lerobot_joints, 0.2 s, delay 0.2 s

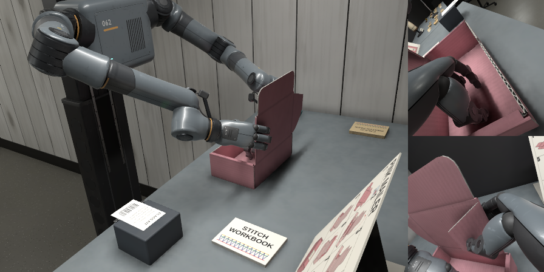R joints 77 57 -100 101 137 15 26, 620 -19 166, 3 89 -46, 100 -4 1, 25, tips 16 28 122, 25 68 123, 6 71 124, -15 69 121. L joints 35 40 -46 87 83 -64 -58, 541 112 18, -1 1 -100, 0 100 1, 26, tips 16 -15 123, 26 -72 123, 6 -44 73, -13 -41 65. Torso joints 693. Base. Camera 1089 -874 627, -55 72 -43, 81 58 -8
{"right_j1.pos": 76.6, "right_j2.pos": 56.8, "right_j3.pos": -100.2, "right_j4.pos": 100.9, "right_j5.pos": 137.1, "right_j6.pos": 15.4, "right_j7.pos": 25.8, "right_grip.pos": 26, "right_thumb_x.pos": 16.3, "right_thumb_y.pos": 27.5, "right_thumb_z.pos": 122.1, "right_index_x.pos": 25.4, "right_index_y.pos": 67.8, "right_index_z.pos": 123.5, "right_middle_x.pos": 5.6, "right_middle_y.pos": 70.6, "right_middle_z.pos": 123.5, "right_ring_x.pos": -14.6, "right_ring_y.pos": 69.1, "right_ring_z.pos": 121.3, "left_j1.pos": 35.0, "left_j2.pos": 40.1, "left_j3.pos": -45.9, "left_j4.pos": 86.7, "left_j5.pos": 83.3, "left_j6.pos": -64.4, "left_j7.pos": -57.7, "left_grip.pos": 27, "left_thumb_x.pos": 16.3, "left_thumb_y.pos": -15.3, "left_thumb_z.pos": 123.0, "left_index_x.pos": 25.8, "left_index_y.pos": -71.7, "left_index_z.pos": 123.2, "left_middle_x.pos": 5.6, "left_middle_y.pos": -44.0, "left_middle_z.pos": 73.2, "left_ring_x.pos": -13.2, "left_ring_y.pos": -41.0, "left_ring_z.pos": 64.9, "t1.pos": 693.5, "forward.pos": 0.0, "left.pos": 0.0, "turn_left.pos": 0.0}

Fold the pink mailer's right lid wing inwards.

{"right_j1.pos": 77.0, "right_j2.pos": 54.8, "right_j3.pos": -100.2, "right_j4.pos": 98.7, "right_j5.pos": 137.6, "right_j6.pos": 15.0, "right_j7.pos": 26.0, "right_grip.pos": 19, "right_thumb_x.pos": 17.5, "right_thumb_y.pos": 34.3, "right_thumb_z.pos": 120.9, "right_index_x.pos": 25.8, "right_index_y.pos": 66.6, "right_index_z.pos": 123.7, "right_middle_x.pos": 5.6, "right_middle_y.pos": 70.2, "right_middle_z.pos": 123.5, "right_ring_x.pos": -14.0, "right_ring_y.pos": 68.1, "right_ring_z.pos": 121.3, "left_j1.pos": 34.4, "left_j2.pos": 39.1, "left_j3.pos": -46.1, "left_j4.pos": 84.2, "left_j5.pos": 84.0, "left_j6.pos": -63.7, "left_j7.pos": -59.9, "left_grip.pos": 28, "left_thumb_x.pos": 16.6, "left_thumb_y.pos": -17.1, "left_thumb_z.pos": 123.4, "left_index_x.pos": 26.0, "left_index_y.pos": -75.7, "left_index_z.pos": 124.5, "left_middle_x.pos": 5.6, "left_middle_y.pos": -44.0, "left_middle_z.pos": 73.3, "left_ring_x.pos": -13.2, "left_ring_y.pos": -41.0, "left_ring_z.pos": 65.0, "t1.pos": 692.6, "forward.pos": 0.0, "left.pos": 0.0, "turn_left.pos": 0.0}
